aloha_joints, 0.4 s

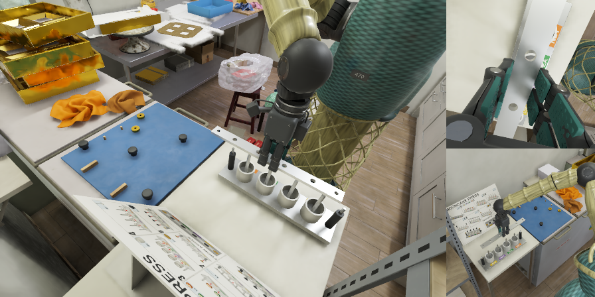R joints 129 20 45 101 -54 -60 -39, 730 -36 181, 0 0 -100, -100 -9 0, 29. Torso joints 698. Camera 1092 81 567, -56 -42 -72, -65 76 7
[2.257, 0.344, 0.787, 1.771, -0.945, -1.046, -0.675, 0.26, 0.698]

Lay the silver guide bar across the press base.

[2.242, 0.290, 0.792, 1.821, -0.961, -0.983, -0.588, 0.00, 0.699]
